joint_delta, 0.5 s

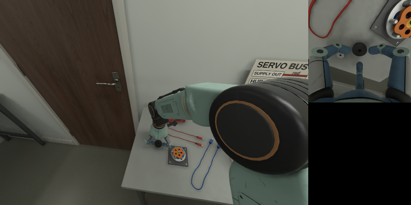R joints -30 23 102 -7 46 -146, 406 242 39, 0 0 -100, -100 0 0, 47, tips 0 -32 133, 27 16 132, -27 15 133. Torso joints 188. Base. Camera 61 221 625, 74 10 -66, 13 -99 0

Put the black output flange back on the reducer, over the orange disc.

R503518506497475501501t500500499i500500500m500500500
